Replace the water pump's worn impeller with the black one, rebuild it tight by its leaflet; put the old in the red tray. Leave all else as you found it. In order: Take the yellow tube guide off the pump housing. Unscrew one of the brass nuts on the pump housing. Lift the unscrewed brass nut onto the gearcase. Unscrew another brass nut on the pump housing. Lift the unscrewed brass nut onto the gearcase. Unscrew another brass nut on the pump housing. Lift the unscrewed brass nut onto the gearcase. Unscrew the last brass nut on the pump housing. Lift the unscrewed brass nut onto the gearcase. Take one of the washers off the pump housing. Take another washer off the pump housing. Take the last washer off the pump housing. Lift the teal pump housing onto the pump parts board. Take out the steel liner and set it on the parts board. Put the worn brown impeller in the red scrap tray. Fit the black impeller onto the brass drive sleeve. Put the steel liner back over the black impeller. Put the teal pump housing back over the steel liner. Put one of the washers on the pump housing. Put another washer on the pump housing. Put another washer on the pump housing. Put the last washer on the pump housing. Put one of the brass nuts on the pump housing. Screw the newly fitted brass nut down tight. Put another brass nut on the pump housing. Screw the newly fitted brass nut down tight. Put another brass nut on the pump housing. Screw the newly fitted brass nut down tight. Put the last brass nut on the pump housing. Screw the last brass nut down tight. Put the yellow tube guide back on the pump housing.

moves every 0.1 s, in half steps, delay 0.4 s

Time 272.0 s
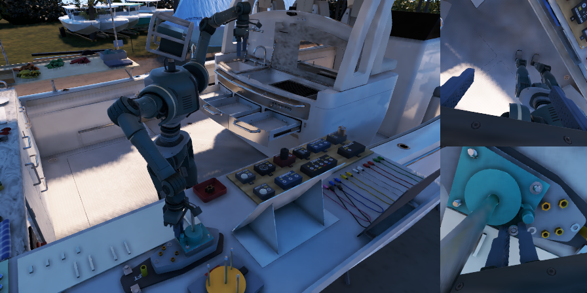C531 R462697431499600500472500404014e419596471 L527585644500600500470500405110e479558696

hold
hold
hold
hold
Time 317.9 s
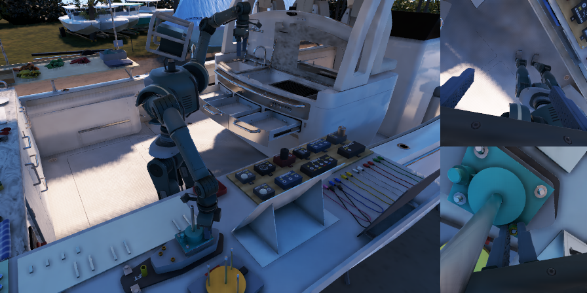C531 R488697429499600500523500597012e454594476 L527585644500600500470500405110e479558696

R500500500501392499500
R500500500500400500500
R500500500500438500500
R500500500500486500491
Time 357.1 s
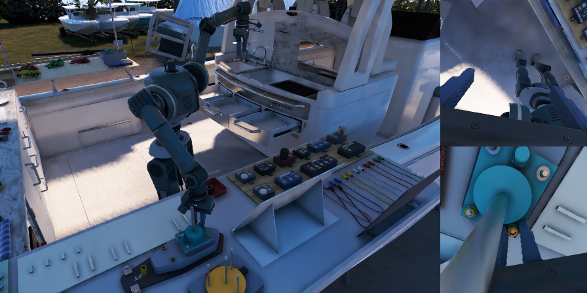C531 R479697442499600501400499509018e433591472 L527585644500600500470500405110e479558696

R499502501500610500496
R499502501501610501500
R499502501501594501510
R499502501501516501506
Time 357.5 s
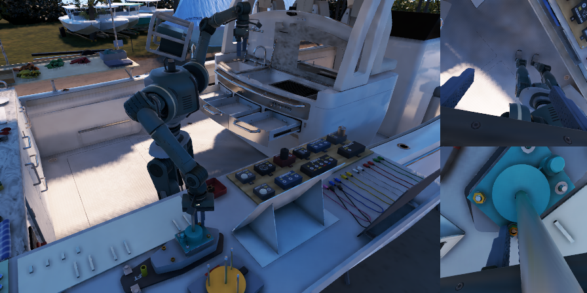C531 R479697442500600500401500515012e435589473 L527585644500600500470500405110e479558696

R500502500500434500500
R501498499499398499500
R500498500500390500500
R500498500500390500500
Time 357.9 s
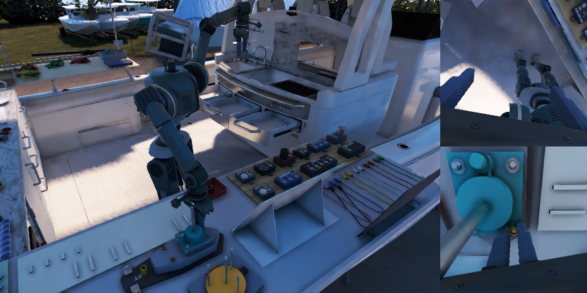C531 R479697442499600500434499575018e441587475 L527585644500600500470500405110e479558696

R500500497500406500491
R501500499500484500500
R497502500500566500500
R497502500500604500500
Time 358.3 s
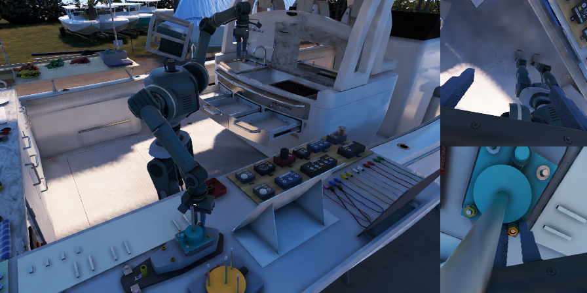C531 R479697442499600501400499509018e433591472 L527585644500600500470500405110e479558696

R499502501499610501496
R499502501500610503500
R499502501501594501510
R499502501500518500506
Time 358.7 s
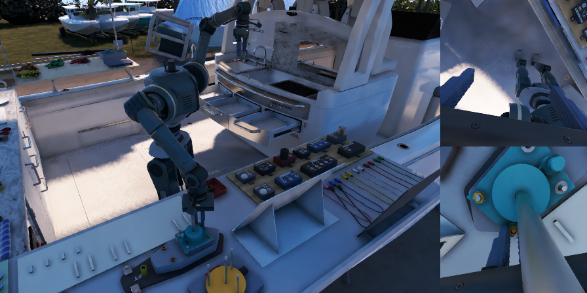C531 R479697442500600500401500515012e435590473 L527585644500600500470500405110e479558696

R500500497500434500500
R500498497500396500500
R499498499500390500500
R500500500500390500500
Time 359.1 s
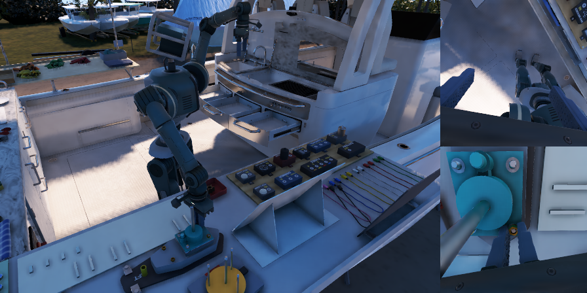C531 R479697442499600500434499575022e440587475 L527585644500600500470500405110e479558696

R500500500500406500491
R500500500500484500500
R499500501500568500500
R499500501500604500500
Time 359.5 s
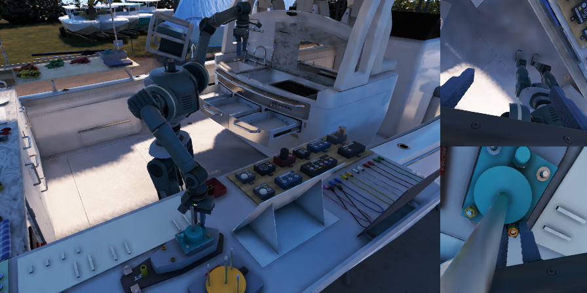C531 R479697442499600500400499509018e433591472 L527585644500600500470500405110e479558696

R499500501501610501496
R499500501501610501500
R499500501500594503510
R499500501499516501506e503500500
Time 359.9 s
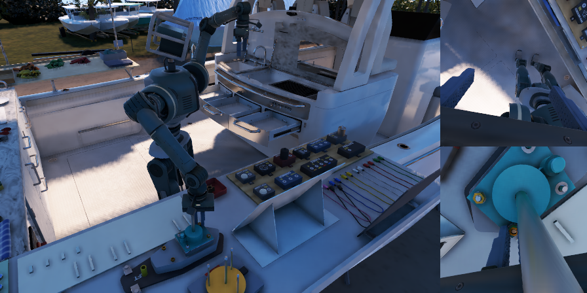C531 R479697442500600500401500515012e435590473 L527585644500600500470500405110e479558696

R500500500500434500500
R500500500500398500500
R500500497500390500500
R501500499500390500500
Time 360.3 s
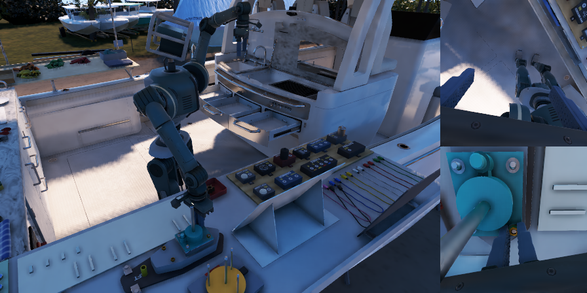C531 R479697442499600500434499575018e440587475 L527585644500600500470500405110e479558696

R500498500500406500491
R500500500500484500500
R499500501500566500500
R499500501500604500500
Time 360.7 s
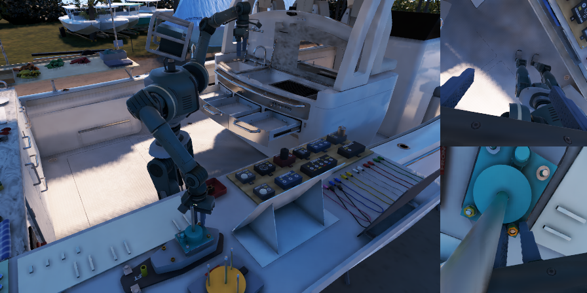C531 R479697442499600500400499509018e432592472 L527585644500600500470500405110e479558696

R499500501500610500496
R499500501500610500500
R499500501501594501510
R499500501501516501506
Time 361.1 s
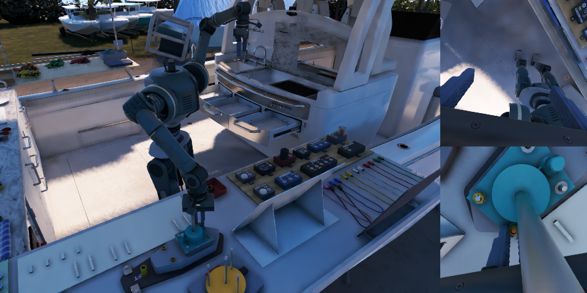C531 R479697442500600500401500515012e434590473 L527585644500600500470500405110e479558696

R500500500500434500500
R499500499500398500500
R500500497500390500500
R501500499499390499500
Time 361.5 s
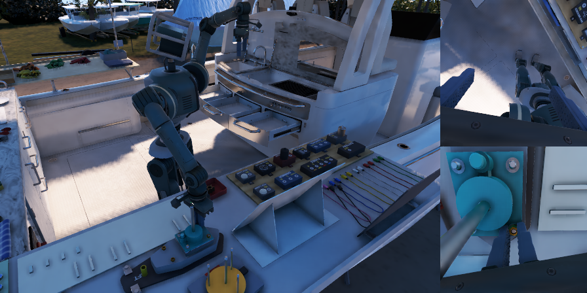C531 R479697442499600500434499575017e439587475 L527585644500600500470500405110e479558696

R500498500499406499491
R500500500500484500500
R499500501501566501500
R499500501500602500500
